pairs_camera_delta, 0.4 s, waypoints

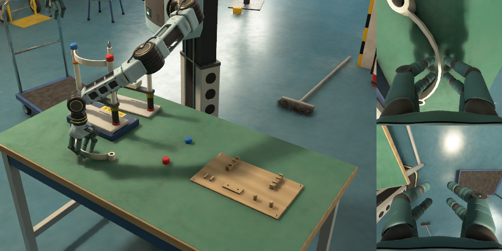R -654 -549 2294, 0 85 52, -70 -37 61, 29, tips 18 -23 131, 19 23 131, -19 23 131, -19 -22 131. L -403 101 1792, 1 85 53, -59 43 -69, 15, tips 19 16 131, 19 -16 131, -19 -16 131, -19 16 131. Base. Camera 1787, 0 -85 -52

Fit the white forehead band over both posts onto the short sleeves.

R: position x=+0 y=+0 z=+0 grip=+1 index index_x=+0 index_y=+0 index_z=+0 middle middle_x=+0 middle_y=+0 middle_z=+0 ring ring_x=+0 ring_y=+0 ring_z=+0 | L: position x=+0 y=+2 z=+1 rotation rx=+0.3 ry=-0.1 rz=+0.3 grip=-5 thumb thumb_x=+0 thumb_y=-1 thumb_z=+0 index index_x=+0 index_y=+1 index_z=+0 middle middle_x=+0 middle_y=+1 middle_z=+0 ring ring_x=+0 ring_y=-1 ring_z=+0 | base forward=+0 left=+0 turn_left=+0.0
